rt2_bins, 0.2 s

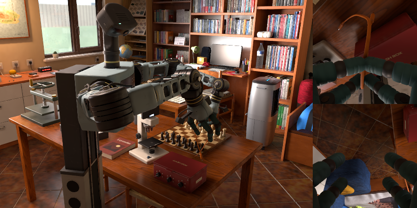R 439 -136 1146, 32 30 -90, -68 73 0, 48, tips 19 -32 131, 19 32 131, -19 32 131, -19 -32 131. L 419 301 1000, -33 -15 -93, 39 -92 1, 0, tips 19 5 109, 19 -6 108, -19 -7 129, -19 6 129. Base. Camera 439 -1076 1538, -18 94 -30, 98 19 0

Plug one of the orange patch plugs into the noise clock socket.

0 128 128 128 128 128 128 146 128 128 128 128 128 128 128 128 128 128 128 128 132 112 157 120 138 148 255 128 128 128 128 128 128 128 128 128 128 128 128 128 128 128
